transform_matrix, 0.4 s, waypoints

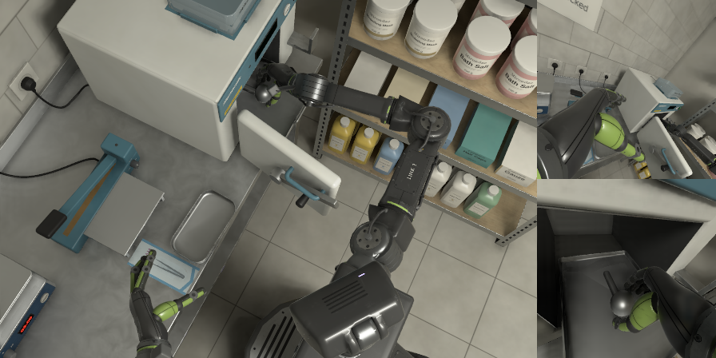R 489 -544 110, 33 24 -91, 71 -70 7, 62, tips 15 8 124, 21 84 125, 4 85 125, -13 85 122, -27 86 110. L 367 51 456, -9 -92 -38, -99 12 -5, 96, tips 15 12 123, 21 -106 124, 4 -106 125, -13 -107 122, -28 -104 102. Camera 116 164 1553, 16 -31 -94, -89 -46 1
right matrix: 0.624 0.706 0.335 0.489 0.669 -0.704 0.239 -0.544 0.405 0.075 -0.911 0.110; gripper: 0.062; thumb: 0.015 0.008 0.124; index: 0.021 0.084 0.125; middle: 0.004 0.085 0.125; ring: -0.013 0.085 0.122; little: -0.027 0.086 0.110
left matrix: -0.098 -0.991 -0.095 0.367 -0.371 0.124 -0.920 0.051 0.923 -0.055 -0.380 0.456; gripper: 0.096; thumb: 0.015 0.012 0.123; index: 0.021 -0.106 0.124; middle: 0.004 -0.106 0.125; ring: -0.013 -0.107 0.122; little: -0.028 -0.104 0.102

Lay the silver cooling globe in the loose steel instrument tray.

right matrix: 0.624 0.706 0.335 0.490 0.669 -0.704 0.239 -0.546 0.404 0.075 -0.912 0.104; gripper: 0.049; thumb: 0.015 0.014 0.124; index: 0.021 0.077 0.125; middle: 0.004 0.077 0.125; ring: -0.013 0.077 0.122; little: -0.027 0.080 0.109
left matrix: -0.099 -0.991 -0.094 0.367 -0.370 0.125 -0.920 0.051 0.924 -0.056 -0.379 0.455
